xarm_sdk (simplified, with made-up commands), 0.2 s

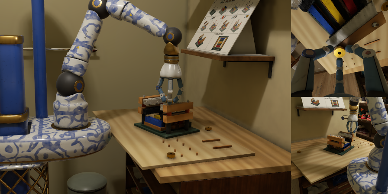R 445 -109 168, 0 0 -100, 65 -76 0, 34, tips 0 -25 147, 22 13 146, -22 13 147. Base. Camera -7 -1385 445, 26 95 -20, 97 -26 3
arm.set_servo_cartesian([445.4, -108.9, 167.9, -179.7, 0.1, 40.6])
arm.set_gripper_position(206)
arm.move_thumb(0.0, -25.1, 146.6)
arm.move_index(21.8, 12.5, 146.3)
arm.move_middle(-21.8, 12.9, 146.8)
base.move(0.0, 0.0, 0.0)

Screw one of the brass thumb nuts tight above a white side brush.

arm.set_servo_cartesian([445.5, -108.9, 167.7, -179.7, 0.1, 70.6])
arm.move_index(21.3, 12.9, 146.2)
arm.move_middle(-21.8, 13.0, 146.8)
